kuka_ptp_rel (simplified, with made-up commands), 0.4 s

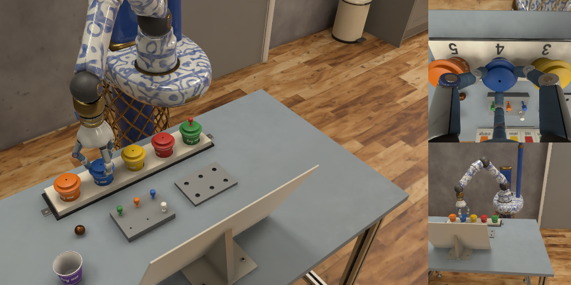R joints 50 37 1 96 -1 47 -110, 384 -373 86, 1 0 -100, 48 88 0, 53, tips 0 -32 146, 30 18 146, -32 17 146. Torso joints 581. Base. Camera 1257 -663 949, -59 46 -66, 59 81 4

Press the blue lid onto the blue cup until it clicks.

PTP_REL {A1 0.04, A2 -1.03, A3 0.05, A4 -0.31, A5 0.00, A6 1.34, A7 0.00}
GRIP(37.8)
